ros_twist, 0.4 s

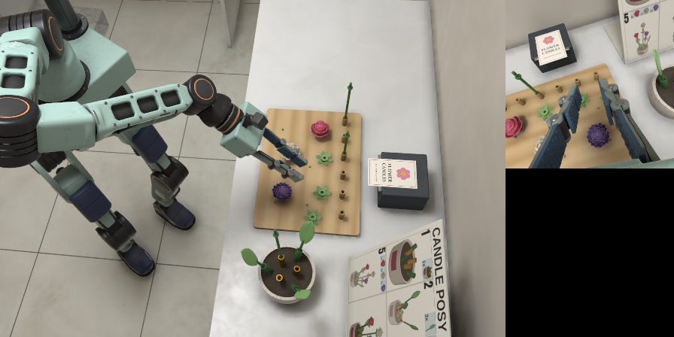R 596 176 177, 70 25 -67, 41 -91 9, 30. Camera 916 -268 1162, -35 34 -87, 78 62 -7

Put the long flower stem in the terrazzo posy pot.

twist: {linear: {x: -0.040, y: 0.223, z: -0.018}, angular: {x: 0.03, y: 0.09, z: 0.64}}
gripper: {position: 0.030}
